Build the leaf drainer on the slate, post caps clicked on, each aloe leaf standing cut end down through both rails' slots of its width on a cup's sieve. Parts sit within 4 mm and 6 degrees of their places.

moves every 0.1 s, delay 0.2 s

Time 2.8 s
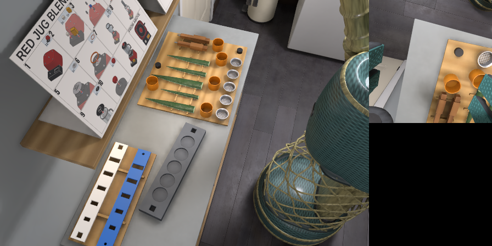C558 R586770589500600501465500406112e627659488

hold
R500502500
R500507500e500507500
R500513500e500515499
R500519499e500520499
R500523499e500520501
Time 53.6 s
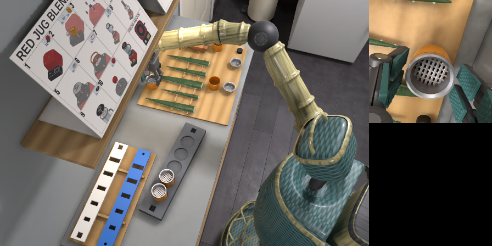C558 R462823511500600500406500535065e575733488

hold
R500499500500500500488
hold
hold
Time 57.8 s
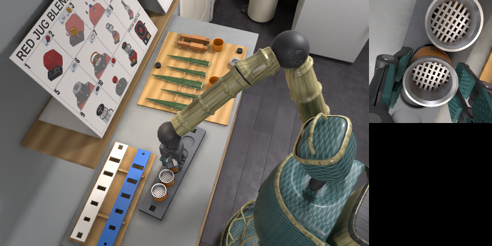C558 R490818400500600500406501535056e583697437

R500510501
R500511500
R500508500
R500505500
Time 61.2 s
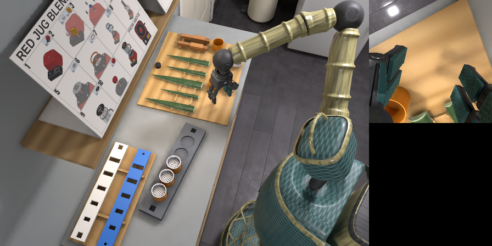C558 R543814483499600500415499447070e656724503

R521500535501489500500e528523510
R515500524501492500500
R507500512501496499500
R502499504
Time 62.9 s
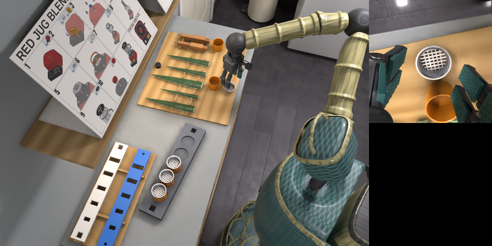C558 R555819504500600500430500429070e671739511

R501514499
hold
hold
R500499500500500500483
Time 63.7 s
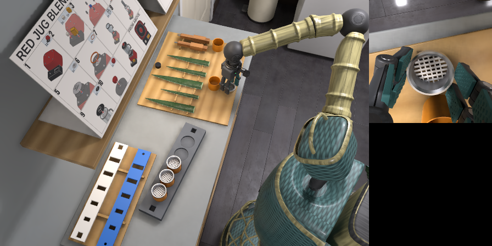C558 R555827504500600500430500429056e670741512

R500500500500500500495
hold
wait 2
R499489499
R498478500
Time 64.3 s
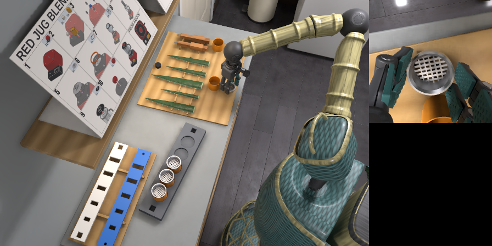C558 R555827504500600500430500429056e670741512

R493469501500502500500e498490494
R485468503500504500500e489487493
R473479507500508500500e474482493
R465492509500511500500e464483496
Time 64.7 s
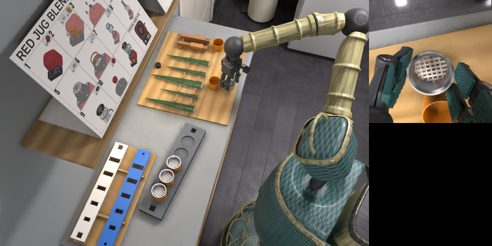C558 R553817504500600500428500430056e669737510

R468499508501510500500e467488498
R477501506501507500500
R489500503500504501500
hold
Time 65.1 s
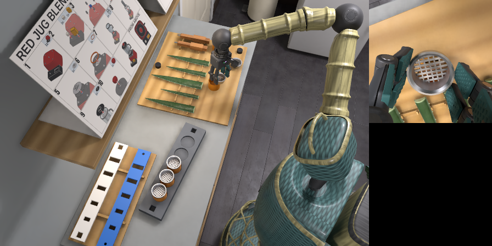C558 R539813508501600500419501441056e655731508

R500500499
hold
hold
hold
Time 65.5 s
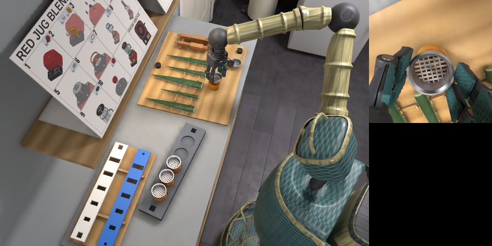C558 R538814508500600500418500443056e654731508

hold
R502500500
hold
R501499500
hold
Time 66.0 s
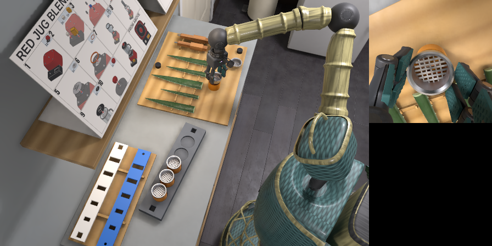C558 R538814508500600500418500443056e655731508

hold
R496506501
R493512502
R495514501
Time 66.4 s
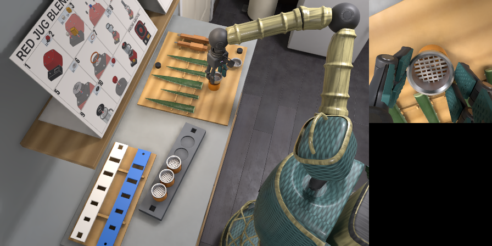C558 R538814509500600500418500443056e654731508

R499512500
R501507499
hold
hold
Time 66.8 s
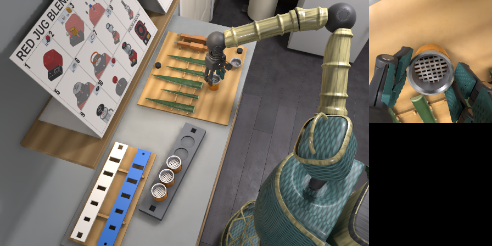C558 R537820509500600500418500443056e652732509

R499500499
R500500500500500500510
R500500500500500500509
hold
R500499499
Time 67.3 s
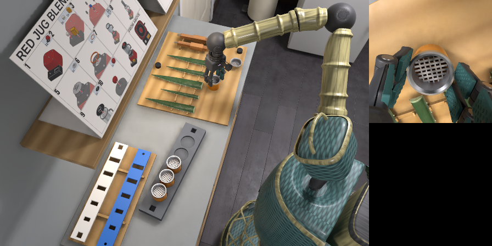C558 R536820509500600500418500443066e652732509

R500501499
R500508499e499505503
R500514500e497506504
R500511500e498504503
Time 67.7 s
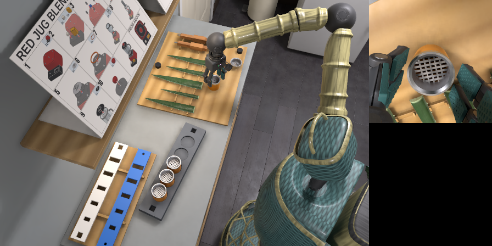C558 R537821509500600500418500443065e652732510

hold
hold
R500499500500500500488
hold
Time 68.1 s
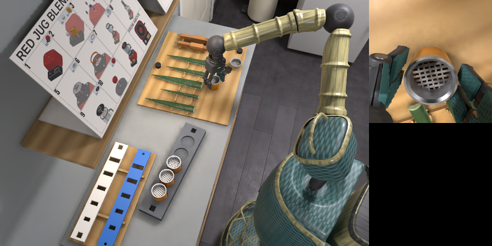C558 R537824509500600500418500443065e651733511

hold
hold
hold
R499499499501500500496
hold
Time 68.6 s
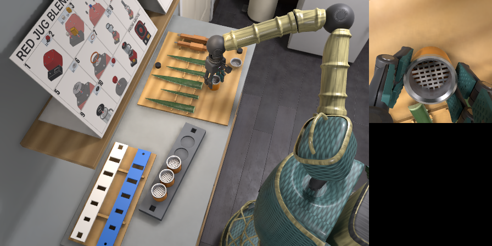C558 R537824509500600500418500443056e651733511

R500499500500500500500
R500500500
hold
hold
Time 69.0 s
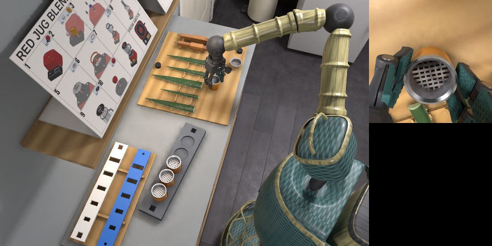C558 R537824509500600500418500443056e651733510

hold
R500487499
R499474498
R496466489500502500500e501488491
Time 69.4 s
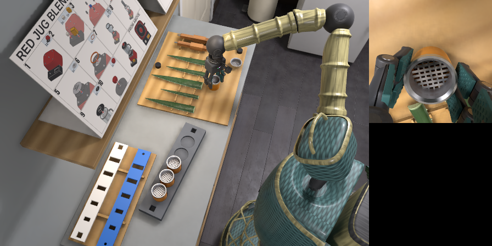C558 R536822509500600500418500443056e651732510

R491467478500505500500e494484488
R485478466501509499500e484479484
R481490455501511499500e476477482
R480497451500512500500e473477481
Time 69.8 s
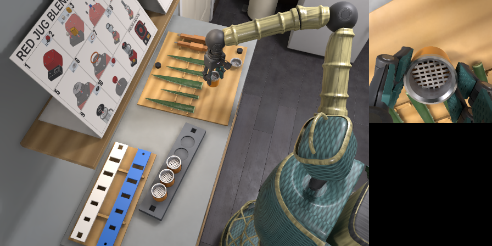C558 R533809500500600500414500450056e649725504

R481498452500512501500e473478479
R481498452500512501500e472479478
R480498451499513500500e471480476
R479497451499513500500e470480474
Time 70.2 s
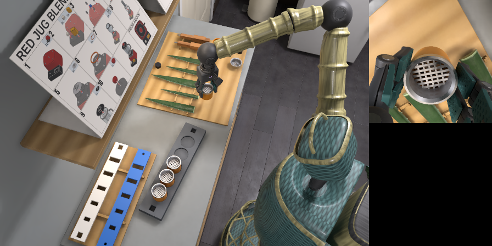C558 R524808479500600501406500466056e636715495

R480497451500512500500e470481472
R480497451500512501500e471482471
R480497451500512501500e471483469
R479497451500512501500e471484468
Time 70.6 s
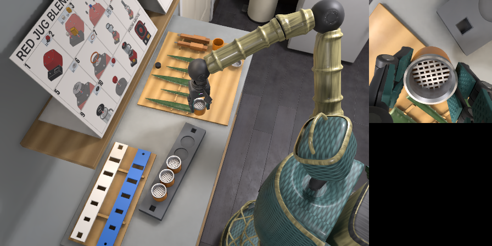C558 R515807457501600500401501485056e622706482

R479497452500512500500e471485466
R480497453500513500500e472487465
R480497451500513501500e474488464
R481498451500512501500e475489463
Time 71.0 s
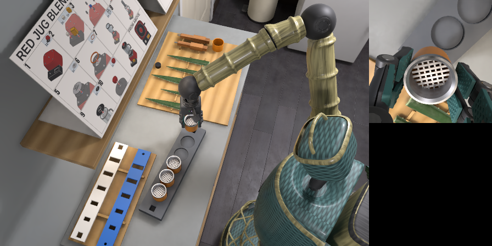C558 R506806436501600501400501504056e609699466

R481500454499511501500e475492464
R485510465499509500500e477497473
R491521478500506500500e479501483
R496525491
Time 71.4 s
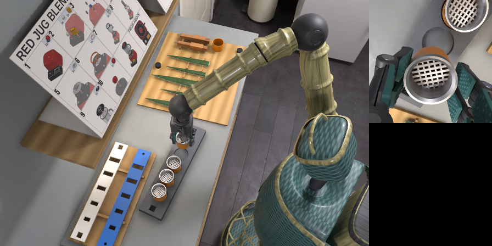C558 R498808417501600500402501520056e598695451

R499522498
R500513500
R500504500
hold
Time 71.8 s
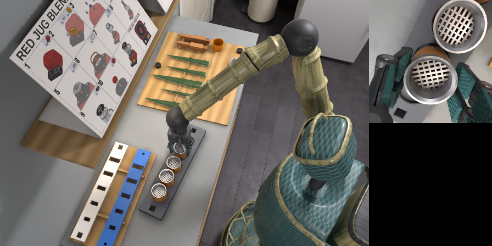C558 R497817414501600500403501522056e592697449

hold
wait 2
R500499501
R499500501
hold
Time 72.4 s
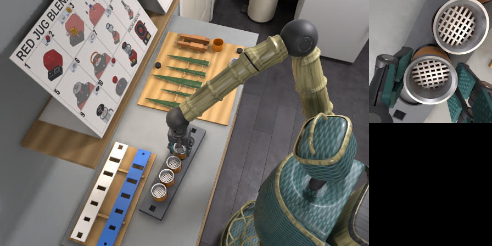C558 R497817414501600500402500522056e592697449

hold
hold
R501504499
R501509499
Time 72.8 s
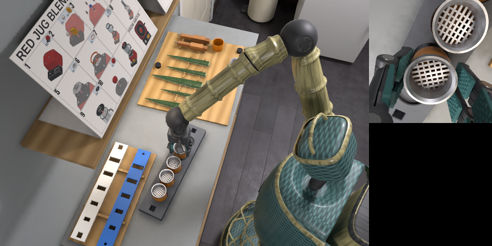C558 R496817415501600500403500522056e592697449

R501511499
R501509499e496503503
R500505500
R500501500
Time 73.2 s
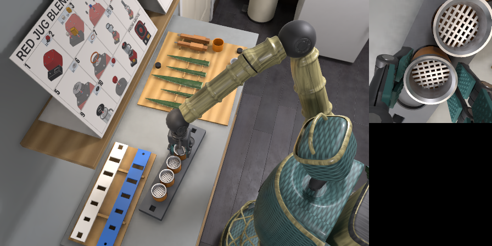C558 R497821414501600500403501522056e590698449

hold
hold
hold
R500500500500500500514
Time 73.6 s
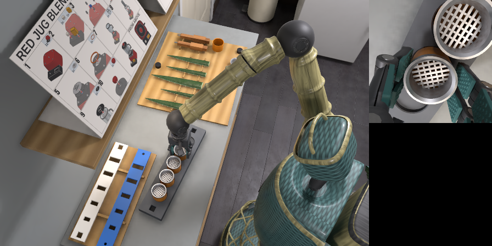C558 R497821414500600500403500522056e589698449

hold
hold
hold
hold
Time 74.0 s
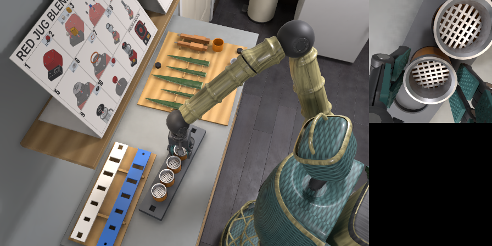C558 R497821414500600500403500522070e589698449

hold
R500487500
R501474502
R509474515500497500500e523496515
R516481530499493500500e529500529
